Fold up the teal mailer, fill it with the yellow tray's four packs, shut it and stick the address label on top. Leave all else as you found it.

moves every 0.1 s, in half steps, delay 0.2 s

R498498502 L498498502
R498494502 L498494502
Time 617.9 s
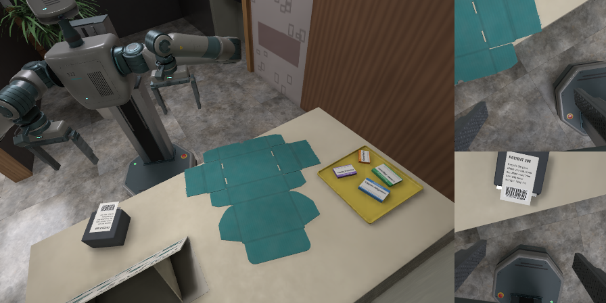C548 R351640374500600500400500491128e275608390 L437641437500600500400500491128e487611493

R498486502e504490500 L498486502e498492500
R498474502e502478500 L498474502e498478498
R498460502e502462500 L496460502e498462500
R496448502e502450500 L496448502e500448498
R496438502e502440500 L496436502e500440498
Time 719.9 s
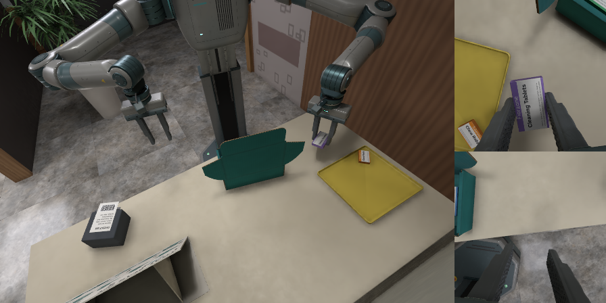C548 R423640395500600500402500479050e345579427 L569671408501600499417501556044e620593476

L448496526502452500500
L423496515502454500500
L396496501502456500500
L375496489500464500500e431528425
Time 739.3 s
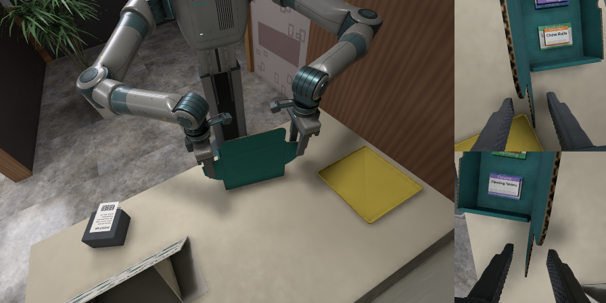C548 R467654369498600510521510403050e393585404 L541654385498600510478490597050e595587447

R498498502 L500498502500500500483
hold
hold
R498498506498510500500 L498498506498492498500
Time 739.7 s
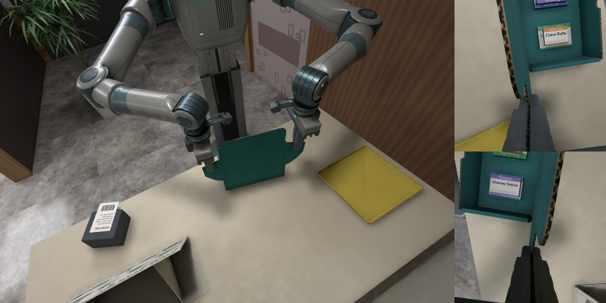C548 R467654369498600510521510403002e393585404 L541654385498600510478490597002e595587447

R497498514496524502500 L497496514496478496500
R497498520494538502500 L493496521496462496500
R498498524492546503500 L492496525494454494500
R498498526492548503500 L490496525494452496500
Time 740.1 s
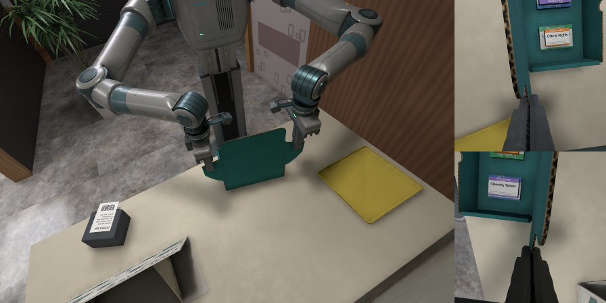C548 R467654370498600509514509401002e392585404 L541654386498600508472492596002e595587447

R498498528494550502500 L488498525494450496500
R500498528494550502500e492504503 L488498523496450496500
R502500526494550500500 L488498523496450496500
R504500526494550500500 L485498521494450498500
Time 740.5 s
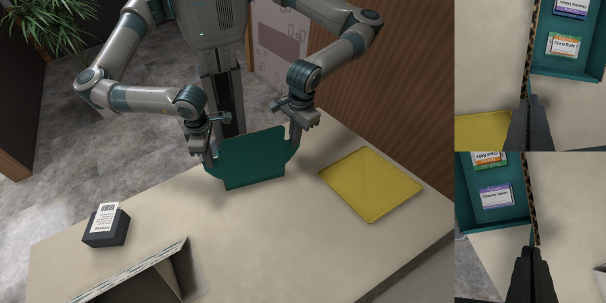C548 R467653374499600504486504401002e389586405 L539654390499600504446496584002e598589450

R504500526494550500500 L485498521494450498500e502506504
R506500526494550500500 L483500521494450498500
R506500526496548498500 L483500519494452498500
R508502524494548498500 L483500519494452500500
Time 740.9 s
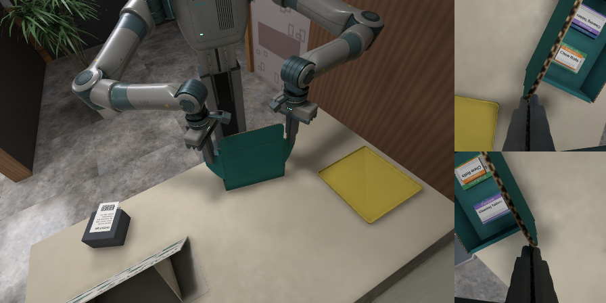C548 R467653378500600500458500409002e387587406 L537654393500600500424500566002e599591451

R508502524494548498500 L481500517494452500500
R510502521496550498500 L481500515494450500500
R512502521496550496500 L481500515494450500500
R512502521496550496500 L479500516492450501500
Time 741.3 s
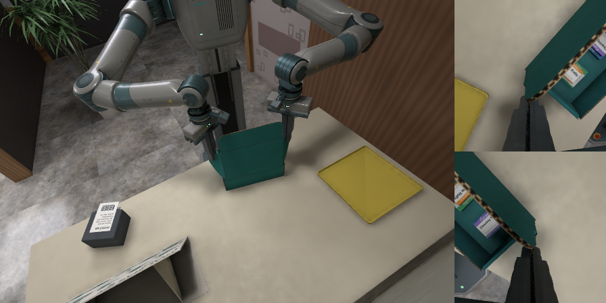C548 R469654382501600496432498427002e386590407 L534654396501600496408502539002e599593452

R512502521494550496500 L479502514492450503500
R514502521494548496500 L479502512492452503500
R513502519496548494500 L479502510492452503500
R514504521491548493500e506516504 L479504512490452503500
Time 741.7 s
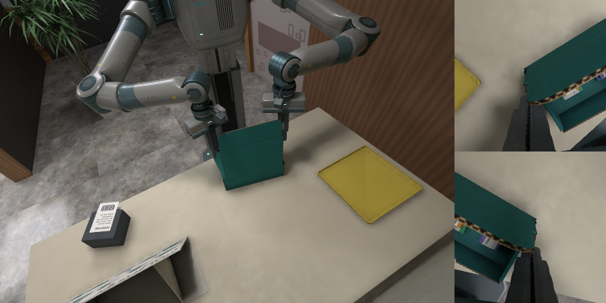C548 R471654385502600493416497446002e386592407 L531654398502600493401503514002e599595453

R512506523487546491500 L479506516484454503500
R510510527481540489500 L479510521478460502500
R508514530475534488500 L482514525472464500500
R504520534467528486500 L484520529464472499500
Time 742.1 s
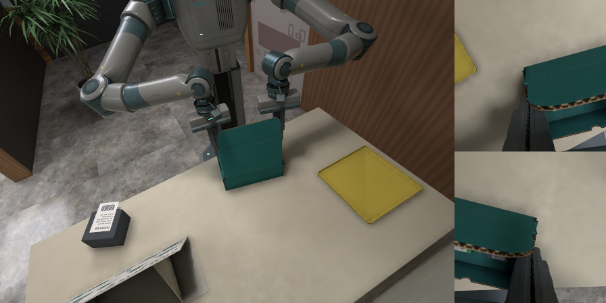C548 R473656388503599484403499474002e387596409 L527656400504599484401501484002e597600454

R501524536461518487500 L486524531460482497500
R497530536457510487500 L488530535455492493500e508544533
R494532534457504489500 L490532535455496491500
R492534533455500491500 L492536533455500491500
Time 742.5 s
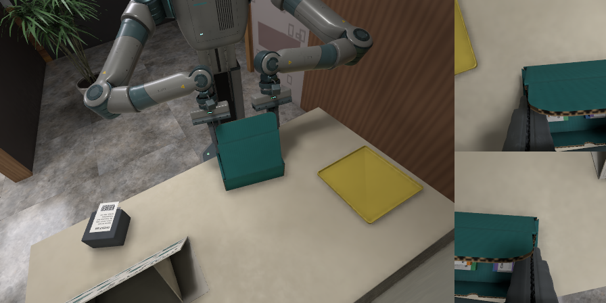C548 R473659393507594466401503486002e385602411 L525659404508594466404498472002e598606457

R492536531455498493500 L494538530455502489500
R492536527455496493500e492554533 L496538528457504489500
R494536523458496495500 L496538526459504487500
R493536519460496495500 L498538522461506487500e492550535
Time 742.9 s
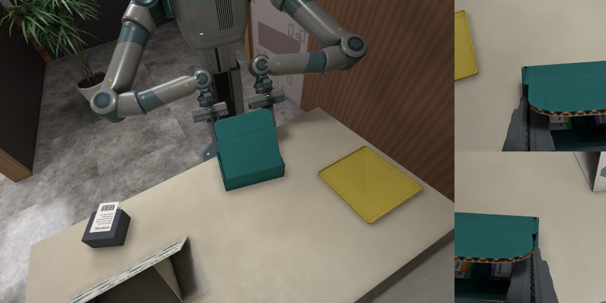C548 R472665398513581442401505485002e382611417 L524664409513581442404496472002e598614463

R495536514460498495500 L497538518461504487500e490548535
R495530512466498496500 L499532514467504490500e492536529
L499520510e495524520
L498510506492502497500
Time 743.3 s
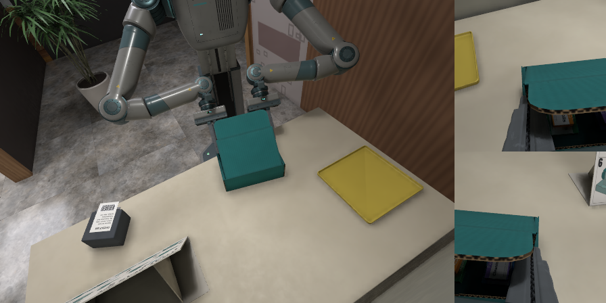C548 R471671401517564425402504481002e381621423 L524671412517564425403497475002e597623469

R500500500
hold
hold
R500500502500500502522
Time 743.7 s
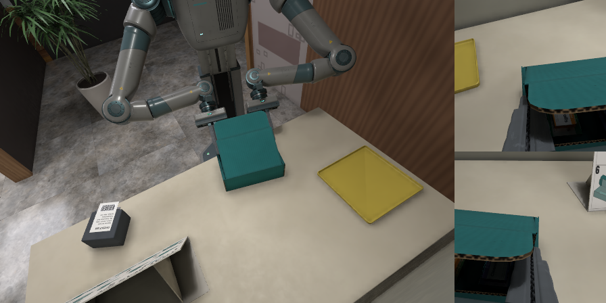C548 R471672401518559421402503480002e380624425 L524672413518558421403497476002e596627472

hold
hold
R500498502
R498496504502500500500
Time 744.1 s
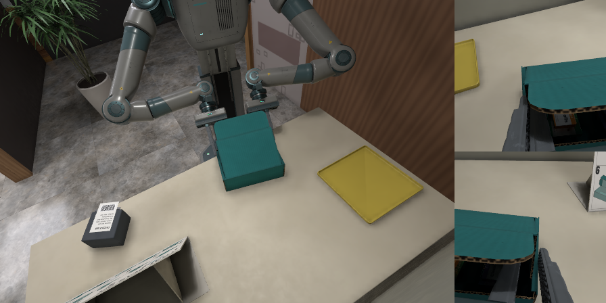C548 R471673401518559421402503480024e381624425 L524672413518558421403498476002e596627472

R495494516514500505500
R490492529531498508500
R487490539541498513500e496464476
R481488543545496515500e494458474
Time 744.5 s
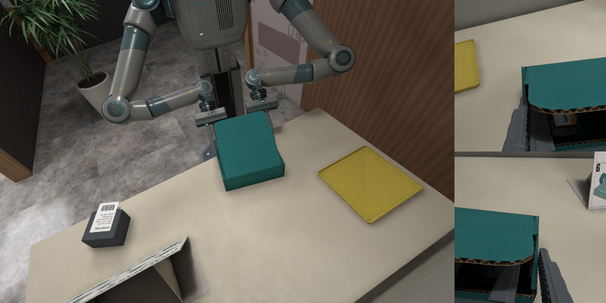C548 R471672403516564425402502480024e380623424 L524672413518558421403498476002e596627472

R475482544547498513500e490454475
R469478542547498513500e480450477
R463472539549500511500
R460466537549500511500
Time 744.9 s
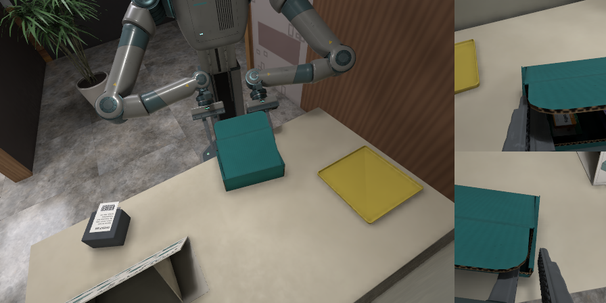C548 R467670410512582445402500479024e379616421 L524672413518558420403498476002e596627472

R461452541549500511500
R469434544547500511500
R481408547543500509500e505426464
R500390550535500508500e526402448
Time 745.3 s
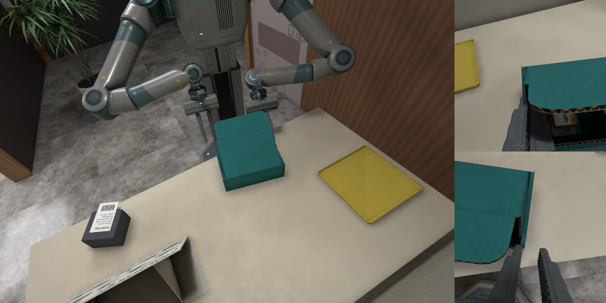C548 R461663416507595469402500479024e374607418 L524672413518558420403498476002e596627472

R533392548e564390435
R571410543504500502500e605384428
R605444537486500499500e648402431
R624470525474500496500e672416444
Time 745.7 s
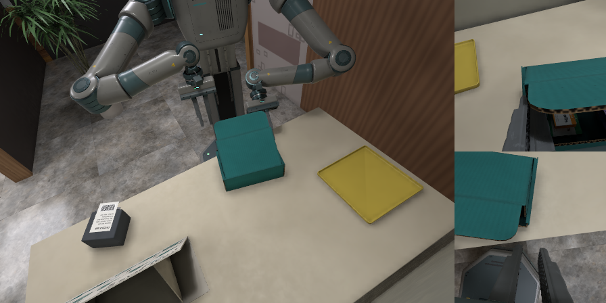C548 R464646424504598483402501479024e382590408 L524672413518558421403498476002e596627472

R615496510465500492500e664440464
R594508491463500491500e635448480
R559516482471500492500e580468490
R529514480482500495500
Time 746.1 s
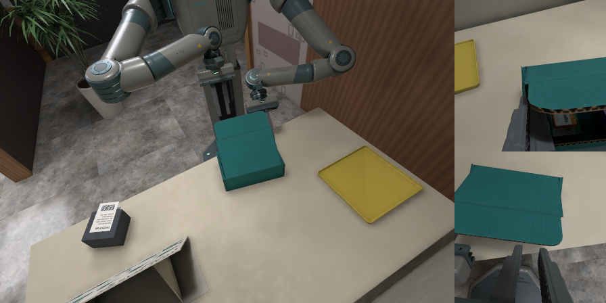C548 R483644426507594466402500479024e410578400 L524672413518558420403498476002e595627472

R509510485
hold
hold
hold
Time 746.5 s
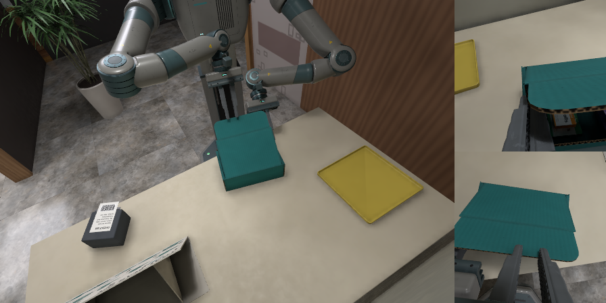C548 R487646423508591459402500479024e415576400 L524672413518558420403498476002e596627472

L500500502502500502540
L500500502502500502540
L500498500502500502540
L500498500500500500540
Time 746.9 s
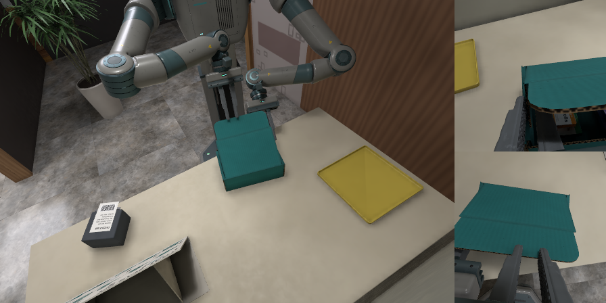C548 R487646423509591459402500479024e415576400 L524673413518558421403497476029e596627472

L498498500500500500540
L498498502500500500528
L498498502
hold
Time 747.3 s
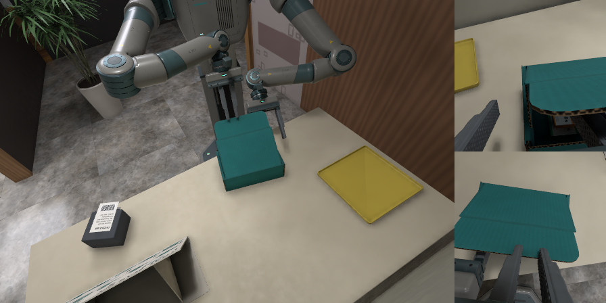C548 R487646423509591459402500479024e415576400 L524673413518559421403497476108e596627472

L500498504502500500500
L499496516514502501500
L498494528528502504500
L495490538540504505500e513468481
L497490544545504507500e517462481
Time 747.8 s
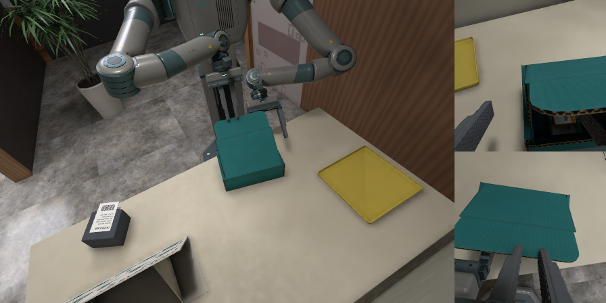C548 R487646423509591459402500479024e415576400 L524673414517562423403498477110e597626472

L517488545547504507500
L545490545547502509500
L579490541547500509500
L605492537545500511500e602412557
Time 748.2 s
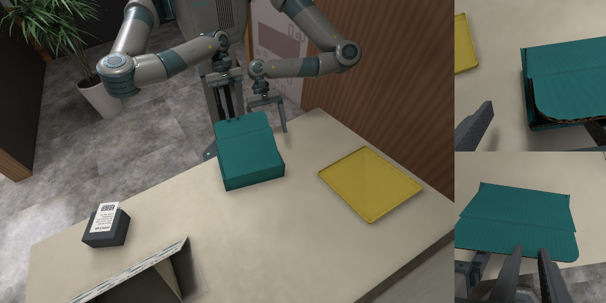C548 R487646423509591459402500479024e415576400 L525671421513580441402500478110e602619470

L614490518545500511500
L608488494545500511500
L573484451541500509500
L538484413533500508500
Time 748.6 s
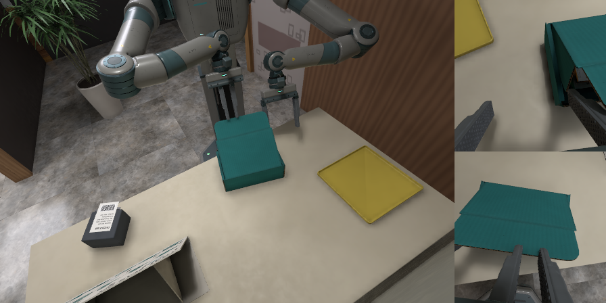C548 R487646423509591459402500479024e415577400 L542670426508593464402500479110e617604479

L506484385526500506500
L489484376522500504500
L471488378518498505500e427484401
L452492383516500503500
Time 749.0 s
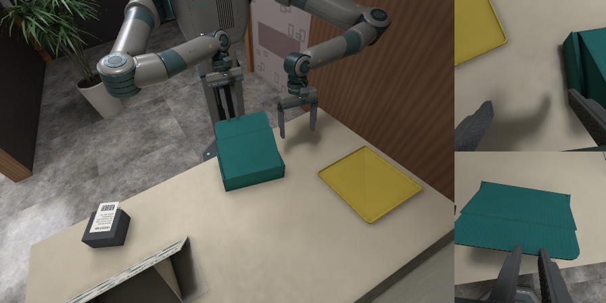C548 R487646423509591459402500479024e415576400 L549668411504598482402500479110e614598470

L429500397514500503500
L409506410510500501500
L394512423508500501500
L385514430506500500500
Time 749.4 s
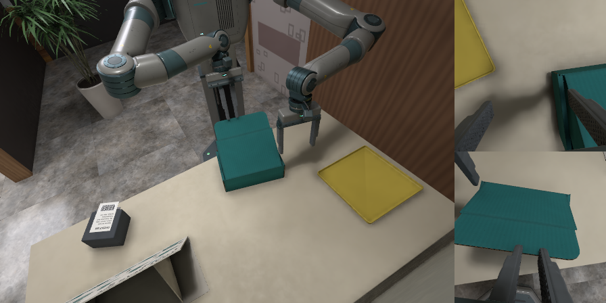C548 R487646423509591459402500479024e415576400 L541667392501600493402499479110e599597454

L381518434506500500500
L383522438504500500500e371506431
L397542455504500500500
L416564476
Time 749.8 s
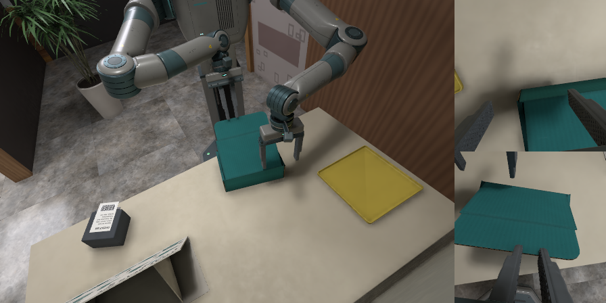C548 R487646423509591459402500479024e415576400 L525670381500600498402500479110e584598444

L442574504500500500500
L465566522
L484542525
hold
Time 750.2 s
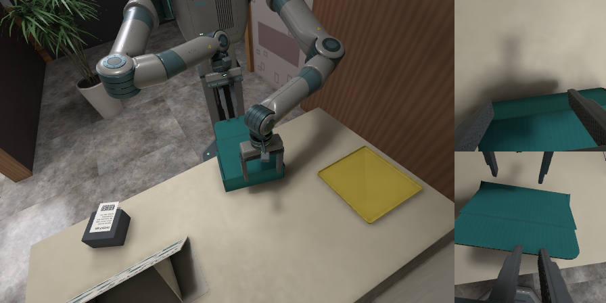C548 R487646423509591459402500479024e415576400 L509678375500600501402501479110e567602437

hold
hold
hold
R498512506498500500500 L500500506
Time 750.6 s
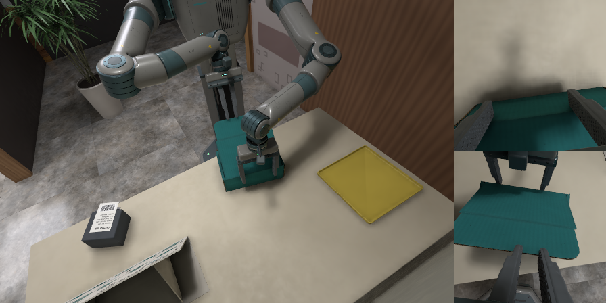C548 R487646423509591459402500479024e415576400 L507684378500600500402500479110e567605438

R499526512496500498500
R497538516492500499500
R499542512490500497500
R499544508486500497500
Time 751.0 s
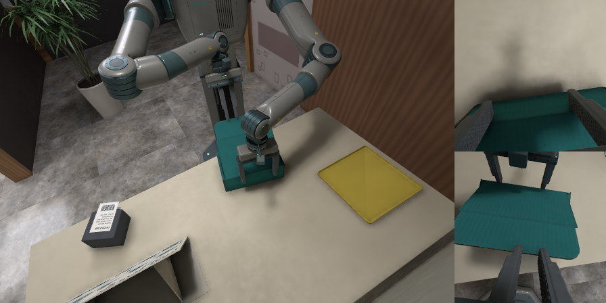C548 R487648425509590458402500479024e415578400 L508684378500600499402500479110e567606439

R500544504484500497500
R500542502480500495500e527534508
R500538500478500496500e537522507
R502536496475500494500e543516509
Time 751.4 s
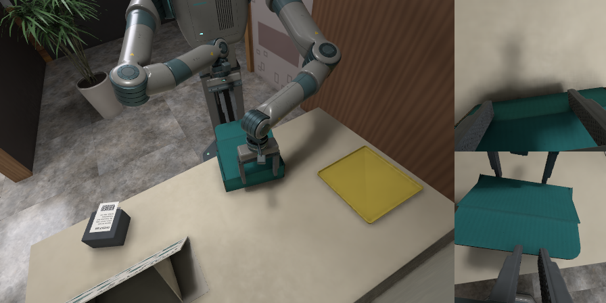C548 R486654427511587452402500478024e418585401 L508684377500600499402500478110e567606439

R501532492474502496500e543518507
R503532488475502494500e533520508
R505532484480500495500
R505534480484500497500
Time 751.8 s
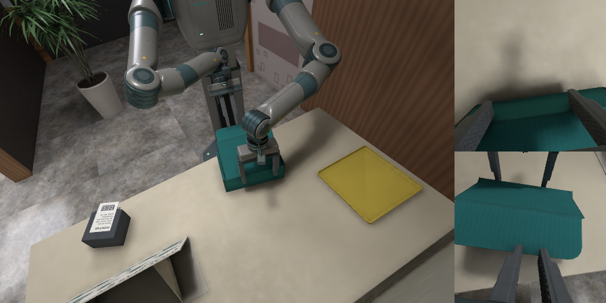C548 R486660427513580441402500479024e425589403 L508684377500600499402500478110e567606439

R504534476490500499500
R506532474504500502500
R506530472518500505500
R506524472533500508500
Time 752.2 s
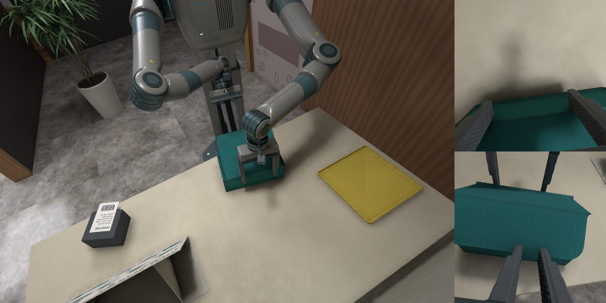C548 R487666424514574435402500479024e428593404 L508684378500600499402500478110e567606439

R504520474541502509500
R504516474545502509500
R504516476547502509500
R503514482547500509500
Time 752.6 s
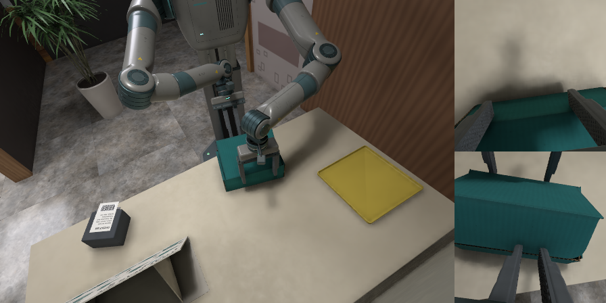C548 R488671419510587452402499479024e418587402 L508684378500600499402500478110e567606439

R501516492549500509500
R500522500549500511500
R500526504547502509500
R501526508541502507500
